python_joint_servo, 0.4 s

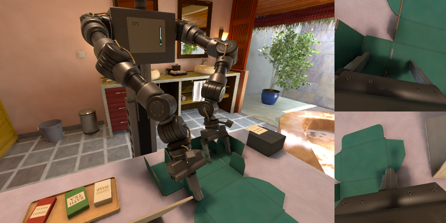R joints 70 1 -120 36 -27 -7 -48, 746 -107 51, 54 11 -83, 7 -99 -9, 0. L joints 73 9 -122 71 -39 -29 -29, 610 119 18, 44 0 -90, 0 -100 0, 110. Torso joints 869. Base. Camera 983 -332 455, -82 43 -39, 47 88 -1
right.servo_j([1.227, 0.017, -2.093, 0.625, -0.478, -0.129, -0.835])
right.gripper.move(0.000)
left.servo_j([1.268, 0.160, -2.136, 1.234, -0.683, -0.501, -0.512])
left.gripper.move(0.110)
torso.move(0.869)
base.move(0.000, 0.000, 0.000)

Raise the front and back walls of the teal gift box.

right.servo_j([1.316, 0.158, -2.062, 1.080, -0.555, -0.446, -0.707])
left.servo_j([1.247, 0.160, -2.153, 1.223, -0.642, -0.523, -0.525])
torso.move(0.868)
